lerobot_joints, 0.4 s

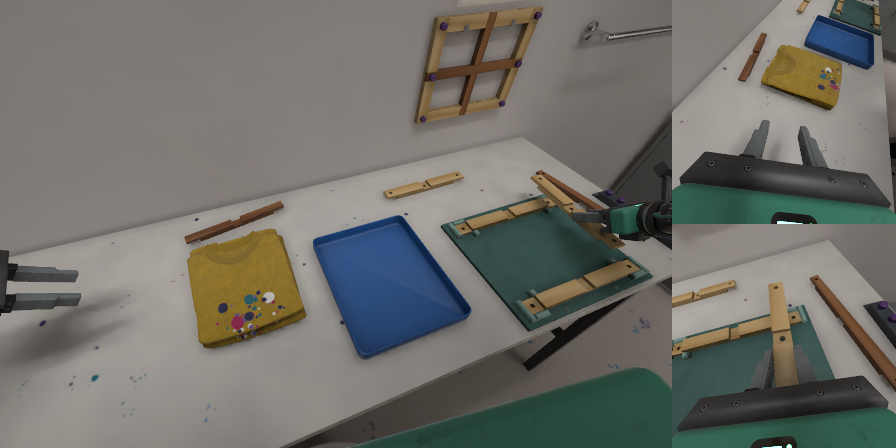R joints 76 104 -99 99 -73 20 -21, 488 -690 79, 75 3 -66, 3 -100 -1, 29. L joints 48 88 -56 117 123 -50 125, 488 346 143, 27 -68 -68, -93 -37 1, 43. Torso joints 580. Base. Camera 131 -18 572, 67 -15 -72, -22 -97 0
{"right_j1.pos": 76.2, "right_j2.pos": 104.5, "right_j3.pos": -98.5, "right_j4.pos": 99.1, "right_j5.pos": -73.0, "right_j6.pos": 20.2, "right_j7.pos": -20.8, "right_grip.pos": 26, "left_j1.pos": 47.9, "left_j2.pos": 88.2, "left_j3.pos": -56.0, "left_j4.pos": 117.4, "left_j5.pos": 122.8, "left_j6.pos": -50.0, "left_j7.pos": 125.0, "left_grip.pos": 39, "t1.pos": 580.4, "forward.pos": 0.0, "left.pos": 0.0, "turn_left.pos": 0.0}

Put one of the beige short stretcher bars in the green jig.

{"right_j1.pos": 88.1, "right_j2.pos": 106.5, "right_j3.pos": -109.7, "right_j4.pos": 90.9, "right_j5.pos": -48.5, "right_j6.pos": 28.0, "right_j7.pos": -53.8, "right_grip.pos": 0, "left_j1.pos": 47.9, "left_j2.pos": 88.2, "left_j3.pos": -56.0, "left_j4.pos": 117.3, "left_j5.pos": 122.8, "left_j6.pos": -50.0, "left_j7.pos": 125.0, "left_grip.pos": 39, "t1.pos": 580.5, "forward.pos": 0.1, "left.pos": 0.0, "turn_left.pos": 0.0}
